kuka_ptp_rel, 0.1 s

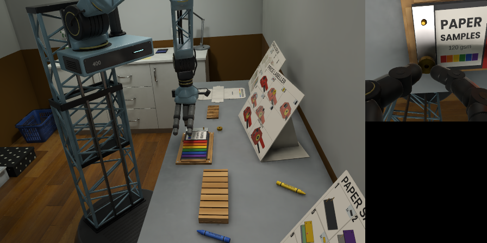R joints -6 59 31 138 -116 29 -160, 365 228 83, 0 0 -100, 52 -86 0, 10, tips 0 -18 175, 30 125 157, 0 16 178, -30 124 157. Torso joints 757. Camera 1269 -627 704, -67 60 -44, 70 71 -9

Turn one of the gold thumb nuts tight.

PTP_REL {A1 -0.63, A2 0.47, A3 -0.82, A4 -0.53, A5 -0.81, A6 -0.40, A7 0.68}
GRIP(10.0)
